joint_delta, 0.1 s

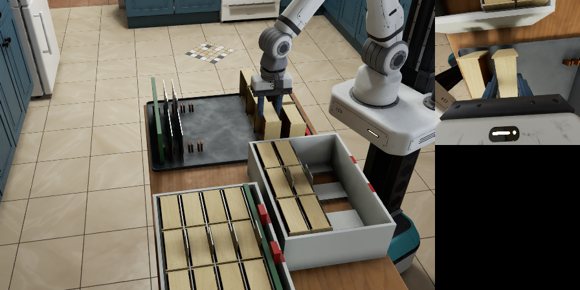R joints 3 16 119 0 44 -70, 498 -22 126, 1 0 -100, 93 -38 1, 39. Torso joints 504. Base. Camera 1212 848 876, -41 -67 -62, -85 53 0

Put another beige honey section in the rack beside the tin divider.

R500460472500569500494 B500500500
